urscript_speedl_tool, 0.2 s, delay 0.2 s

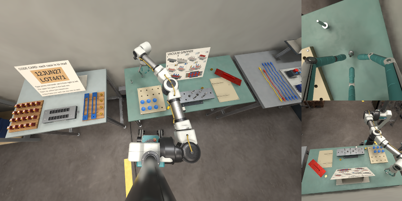R -83 865 646, -14 99 -1, 62 10 78, 35, tips 0 -24 199, 20 12 199, -20 12 199. Base. Camera 958, 0 93 36, 100 0 0

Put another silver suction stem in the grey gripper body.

speedl(in_tool([0.000, -0.004, 0.111, 0.00, 0.00, 0.00]), a=5)
rq_move(205)
set_thumb([0.000, 0.000, 0.000])
set_index([0.000, 0.000, 0.000])
set_middle([0.000, 0.000, 0.000])
set_base([0.000, 0.000, 0.00])
